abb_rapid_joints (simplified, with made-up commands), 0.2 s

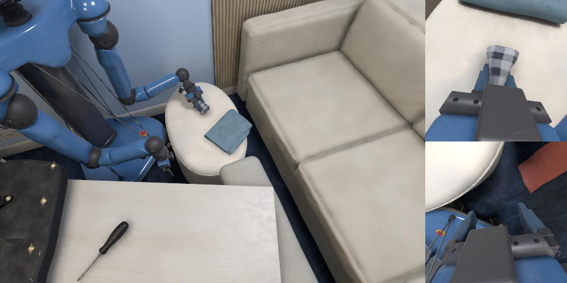R joints -29 6 107 0 -110 -11, 430 -25 445, 6 3 -100, 63 -77 2, 94. L joints 47 -11 115 28 -87 -58, 389 394 418, 52 -12 -84, -23 -97 0, 30. Torso joints 265. Camera 874 -327 1497, -26 43 -86, 89 45 -4
T_ROB_R: MoveAbsJ [-28.7,6.5,107.2,-0.2,-109.7,-10.7], v10, fine, tool0;
T_ROB_R: g_MoveTo 94.0;
T_ROB_L: MoveAbsJ [47.1,-11.2,114.8,27.9,-86.7,-57.5], v10, fine, tool0;
T_ROB_L: g_MoveTo 30.3;
Set_torso [265.3];

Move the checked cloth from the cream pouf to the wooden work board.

T_ROB_R: MoveAbsJ [-28.8,6.5,107.0,-0.2,-109.7,-10.7], v10, fine, tool0;
T_ROB_L: MoveAbsJ [46.7,-11.0,113.9,27.8,-85.8,-57.3], v20, fine, tool0;
T_ROB_L: g_MoveTo 20.3;
